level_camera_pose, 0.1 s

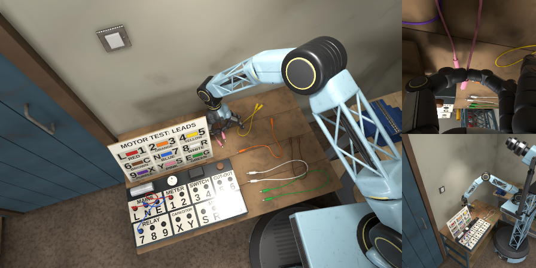R 33 1103 525, 18 96 -21, 90 -7 43, 0, tips 0 -15 158, 30 107 171, 0 5 161, -30 94 177. Camera 1172, -6 91 42, 100 6 0
R508776381518596479590493543000t500500500i500500500m500500500r500500500

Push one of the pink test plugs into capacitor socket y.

R512773382t500506497m500489493
